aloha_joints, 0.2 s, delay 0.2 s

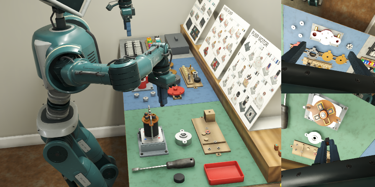R joints 112 56 -109 121 99 -83 32, 384 -220 175, 1 1 -100, -51 86 0, 9. L joints 0 116 18 120 -59 91 -146, 327 349 302, 0 0 -100, 0 100 0, 110. Torso joints 428. Base. Camera 153 -1460 845, 10 89 -45, 98 -15 -8
[-0.003, 2.032, 0.310, 2.091, -1.023, 1.585, -2.544, 1.00, 1.947, 0.983, -1.905, 2.118, 1.731, -1.441, 0.560, 0.08, 0.428, 0.000, 0.000, 0.000]

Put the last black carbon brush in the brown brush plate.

[-0.003, 2.033, 0.311, 2.090, -1.022, 1.585, -2.544, 1.00, 1.993, 1.094, -1.878, 2.254, 1.761, -1.504, 0.438, 0.06, 0.427, 0.000, 0.000, 0.000]
